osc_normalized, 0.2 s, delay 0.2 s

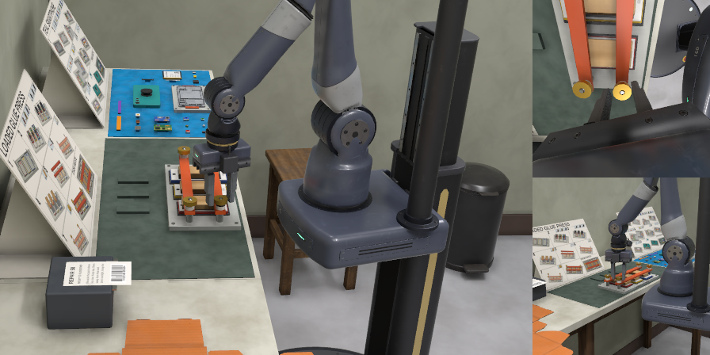R 327 -8 68, -1 0 -100, -100 -9 1, 36. Base. Camera 871 1489 900, -36 -82 -44, -93 36 7

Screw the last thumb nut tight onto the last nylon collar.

[0.001, -0.001, 0.002, 0.000, 0.002, 0.523, 0.35, 0.000, 0.000, 0.000]
